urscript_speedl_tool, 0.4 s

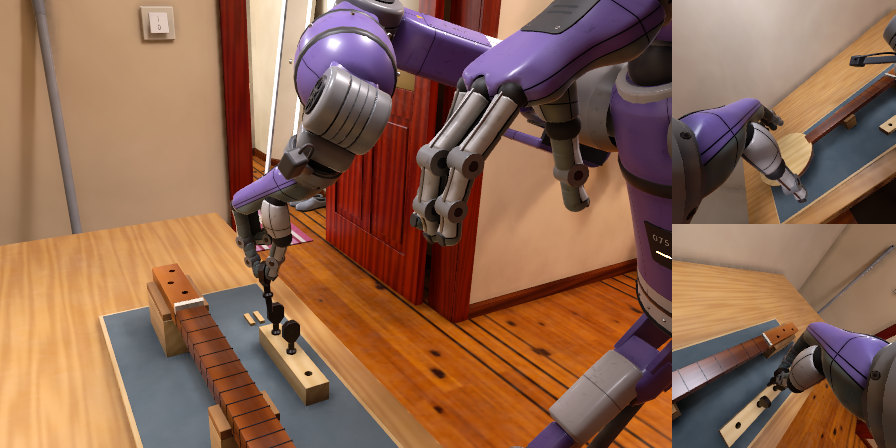R -80 302 629, 0 100 -1, -81 1 59, 0, tips 13 40 123, 17 56 125, 7 44 65, -10 41 57. L 114 128 369, 0 100 0, 93 0 37, 96, tips 15 12 123, 21 -106 124, 4 -106 125, -13 -107 122. Base. Camera 452, 0 36 93, 100 -1 0

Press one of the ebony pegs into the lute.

speedl(in_tool([-0.017, 0.226, -0.041, -0.01, -0.01, -1.10]), a=5) # right
rq_move(254) # right
set_thumb([0.000, 0.000, 0.000]) # right
set_index([0.000, 0.000, 0.000]) # right
set_middle([0.000, 0.003, -0.004]) # right
set_ring([-0.003, 0.002, -0.001]) # right
speedl(in_tool([0.000, 0.000, 0.000, 0.00, 0.00, 0.00]), a=5) # left
rq_move(0) # left
set_thumb([0.000, 0.000, 0.000]) # left
set_index([0.000, 0.000, 0.000]) # left
set_middle([0.000, 0.000, 0.000]) # left
set_ring([0.000, 0.000, 0.000]) # left
set_base([0.000, 0.000, 0.000])
